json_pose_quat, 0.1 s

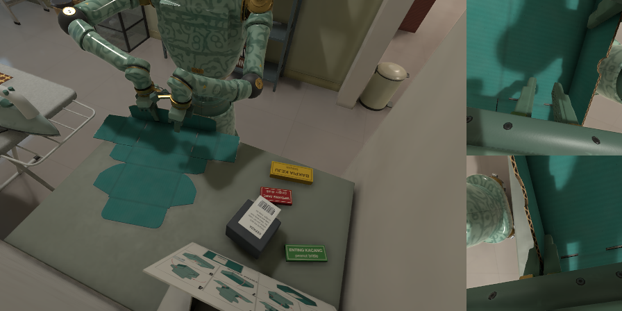R 472 -71 812, -1 14 -99, 100 4 -1, 2. L 533 47 852, -4 -18 -98, -100 -4 5, 25. Base. Camera 1140 346 1532, -61 -8 -79, -22 97 6
{"right": {"position": [0.472, -0.071, 0.812], "rotation": [0.054, -0.690, -0.720, -0.047], "gripper": 0.002}, "left": {"position": [0.533, 0.047, 0.852], "rotation": [0.081, 0.719, -0.689, 0.049], "gripper": 0.025}, "base": [0.000, 0.000, 0.000]}

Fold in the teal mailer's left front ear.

{"right": {"position": [0.472, -0.072, 0.809], "rotation": [0.056, -0.692, -0.718, -0.044], "gripper": 0.000}, "left": {"position": [0.517, 0.079, 0.880], "rotation": [0.056, 0.720, -0.690, 0.041], "gripper": 0.032}}
